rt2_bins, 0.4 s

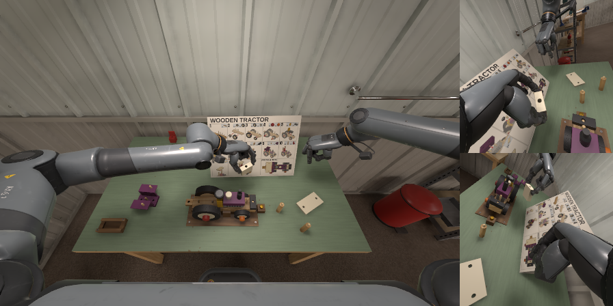R 523 -322 1013, 0 0 -100, 34 94 0, 0, tips 24 44 81, 23 47 124, 6 44 75, -13 40 67. L 485 -56 1027, -18 -30 -94, -61 78 -13, 26, tips 17 -18 123, 26 -75 125, 6 -45 63, -14 -43 57. Base. Head 0 50. Camera 127 1 1527, 64 0 -77, 0 -100 0

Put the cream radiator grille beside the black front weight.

0 128 128 128 128 128 128 255 128 128 128 128 128 128 128 128 128 128 128 128 118 117 127 129 129 92 226 128 128 128 128 128 128 128 128 128 128 128 128 128 128 128 128 128
